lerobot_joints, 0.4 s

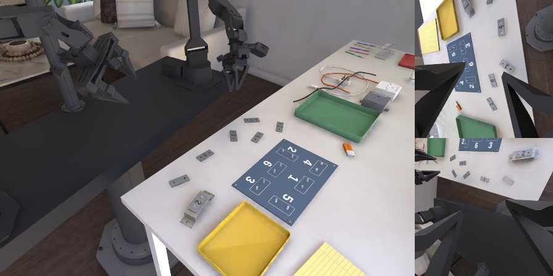R joints 61 -7 95 3 59 -139, 264 -88 304, 23 50 -84, 36 -84 -40, 66. L joints 30 -10 119 20 41 68, 380 235 199, 34 -45 -83, -67 51 -55, 57. Camera 731 -447 613, -43 64 -63, 83 56 1
{"right_j1.pos": 60.6, "right_j2.pos": -7.2, "right_j3.pos": 95.5, "right_j4.pos": 3.2, "right_j5.pos": 58.6, "right_j6.pos": -138.6, "right_grip.pos": 100, "left_j1.pos": 29.6, "left_j2.pos": -10.0, "left_j3.pos": 119.2, "left_j4.pos": 20.2, "left_j5.pos": 40.8, "left_j6.pos": 67.7, "left_grip.pos": 86}

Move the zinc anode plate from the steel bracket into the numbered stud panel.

{"right_j1.pos": 60.6, "right_j2.pos": -7.2, "right_j3.pos": 95.5, "right_j4.pos": 3.2, "right_j5.pos": 58.6, "right_j6.pos": -138.6, "right_grip.pos": 100, "left_j1.pos": 32.6, "left_j2.pos": 2.9, "left_j3.pos": 108.7, "left_j4.pos": 30.4, "left_j5.pos": 40.9, "left_j6.pos": 23.7, "left_grip.pos": 82}
